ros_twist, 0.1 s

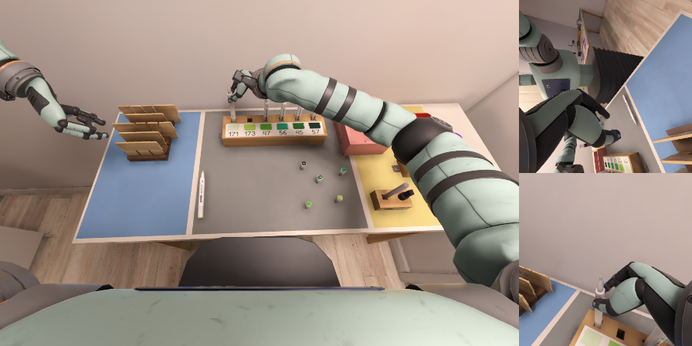R 555 80 151, -3 65 -76, 100 4 -1, 3, tips 13 28 104, 13 51 106, 6 37 55. L 401 351 205, 25 -50 -83, 89 46 -1, 15, tips 13 -20 104, 12 -59 105, 6 -36 62. Base. Head 0 57. Camera 123 2 552, 43 0 -90, 0 -100 0

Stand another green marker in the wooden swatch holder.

right_twist: {linear: {x: 0.002, y: 0.000, z: -0.082}, angular: {x: 0.00, y: 0.00, z: 0.00}}
right_gripper: {position: 0.000}
right_thumb: {thumb_x: 0.000, thumb_y: 0.000, thumb_z: 0.000}
right_index: {index_x: 0.000, index_y: 0.000, index_z: 0.000}
right_middle: {middle_x: 0.000, middle_y: 0.000, middle_z: 0.000}
left_twist: {linear: {x: 0.000, y: 0.000, z: 0.000}, angular: {x: 0.00, y: 0.00, z: 0.00}}
left_gripper: {position: 0.014}
left_thumb: {thumb_x: 0.000, thumb_y: 0.000, thumb_z: 0.000}
left_index: {index_x: 0.000, index_y: 0.000, index_z: 0.000}
left_middle: {middle_x: 0.000, middle_y: 0.000, middle_z: 0.000}
cmd_vel: {linear: {x: 0.000, y: 0.000}, angular: {z: 0.00}}
head: {pan: 0.00, tilt: 0.00}
